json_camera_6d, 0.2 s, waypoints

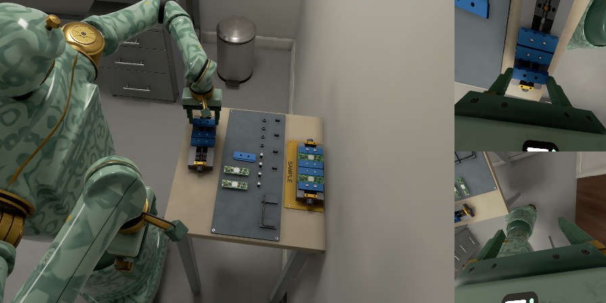R -155 166 666, -1 55 83, -13 83 -55, 110. L -73 -99 1135, -1 55 83, -100 -5 2, 70. Base. Camera 1804, 1 -55 -83
{"right": {"position": [-0.155, 0.166, 0.666], "rotation": [0.991, 0.116, -0.065, -0.132, 0.827, -0.547], "gripper": 0.110}, "left": {"position": [-0.073, -0.099, 1.135], "rotation": [-0.055, 0.830, -0.554, -0.998, -0.051, 0.023], "gripper": 0.070}, "base": [0.000, 0.000, 0.000]}

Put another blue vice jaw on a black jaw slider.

{"right": {"position": [-0.155, 0.166, 0.666], "rotation": [0.991, 0.116, -0.065, -0.133, 0.827, -0.547], "gripper": 0.110}, "left": {"position": [-0.073, -0.099, 1.136], "rotation": [-0.055, 0.830, -0.554, -0.998, -0.051, 0.023], "gripper": 0.064}, "base": [0.000, 0.000, 0.000]}
